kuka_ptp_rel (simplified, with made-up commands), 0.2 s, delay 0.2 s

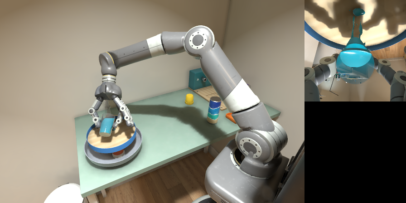R joints 10 41 39 76 -17 102 127, 552 294 176, -45 49 -75, -73 -68 0, 47, tips 0 -38 176, 30 100 174, 0 33 178, -30 100 173. Torso joints 630. Base. Camera 3 535 614, 63 -58 -52, -70 -71 -5

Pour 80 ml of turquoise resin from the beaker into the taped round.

PTP_REL {A1 0.78, A2 1.46, A3 0.40, A4 -0.28, A5 1.13, A6 0.72, A7 -1.37}
GRIP(32.4)
